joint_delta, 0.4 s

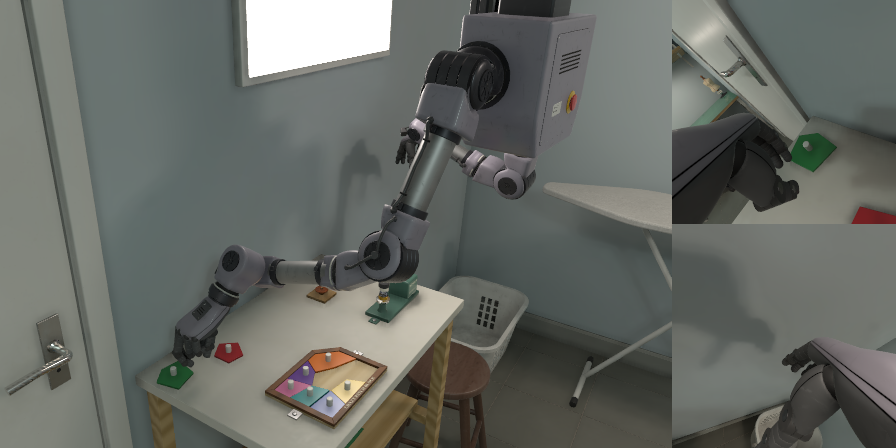R joints 3 12 110 -12 -81 41, 480 -387 1079, 6 1 -100, 78 -62 4, 96, tips 15 -12 123, 26 105 124, 5 106 125, -16 106 122, -40 102 103. L joints 1 25 72 -11 -62 79, 409 569 910, 0 0 -100, -30 -95 0, 25, tips 15 -27 124, 22 -67 125, 5 -67 125, -11 -40 66, -27 -37 59. Torso joints 666. Base. Camera -421 1202 1671, 55 -73 -41, -80 -61 2

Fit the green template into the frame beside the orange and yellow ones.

R500501500501499500500 L608500333513620399499t500500500i500500500m500500500r500500500l500500500 B500500500
